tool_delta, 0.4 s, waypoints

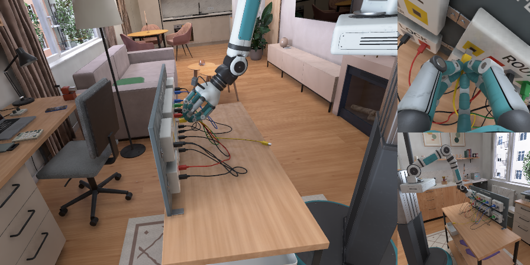R -73 382 817, -72 67 -16, 11 34 94, 11, tips 0 -14 145, 10 -4 145, 7 10 145, -7 12 146, -12 -5 146. Base. Camera 1410, -4 48 87, 100 9 0

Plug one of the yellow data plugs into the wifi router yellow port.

R500502499500500500496t500500499i498501499m499499499r500498498l502502499
